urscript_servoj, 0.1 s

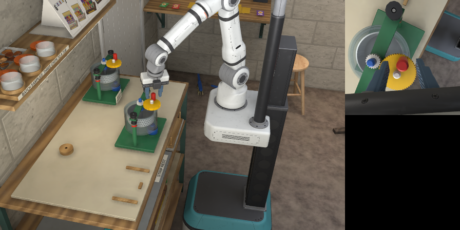R joints -44 9 114 -15 62 115, 394 253 225, 11 -20 -97, -89 -45 -1, 45. Torso joints 530. Base. Camera 84 1625 1166, 13 -79 -60, -99 -17 1
servoj([-0.7674, 0.1506, 1.9902, -0.2586, 1.0779, 1.9988])
rq_move(150)
set_torso([0.530])
set_base([0.000, 0.000, 0.0000])

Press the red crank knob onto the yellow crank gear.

servoj([-0.7657, 0.1313, 1.9672, -0.2465, 1.1174, 1.9820])
set_base([0.000, 0.000, 0.0005])
